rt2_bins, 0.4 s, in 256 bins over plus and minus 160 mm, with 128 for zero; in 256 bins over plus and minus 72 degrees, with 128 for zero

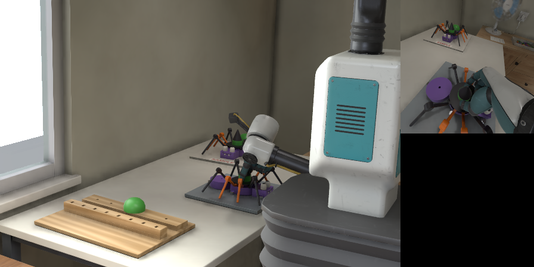R 418 -466 63, 42 -2 -91, -7 -100 -1, 17, tips 13 24 124, 19 68 125, 7 45 63, -10 43 56, -22 42 51. Base. Camera -299 1294 663, 43 -87 -24, -89 -45 3

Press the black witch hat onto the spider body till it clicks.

0 128 128 122 128 128 128 249 129 128 128 128 128 128 128 128 128 128 128 128 128 128 128 128 128 128
